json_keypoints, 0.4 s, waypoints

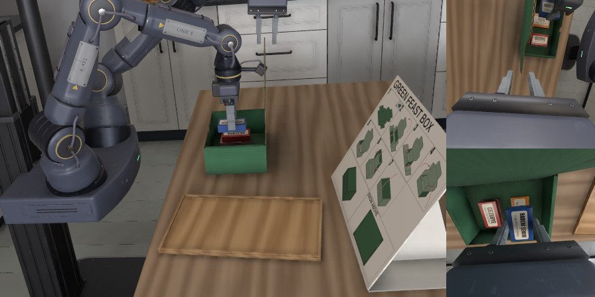R 489 -57 119, 0 0 -100, 1 -100 0, 49. L 586 163 274, -6 -26 -96, -100 -3 7, 32. Base. Camera 615 -1375 699, -11 89 -45, 99 8 -8
{"right": {"points": [488.5, -57.2, 238.9, 488.4, -22.7, 118.9, 489.0, -91.8, 118.9]}, "left": {"points": [593.4, 194.4, 389.6, 560.3, 162.8, 275.6, 612.5, 164.2, 272.1]}, "base": [0.0, 0.0, 0.000]}

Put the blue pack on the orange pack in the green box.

{"right": {"points": [488.4, -57.3, 210.0, 487.1, -23.6, 90.0, 488.6, -90.8, 89.9]}, "left": {"points": [593.4, 194.2, 389.6, 560.3, 162.6, 275.6, 612.5, 164.0, 272.1]}, "base": [-0.1, 0.2, 0.000]}
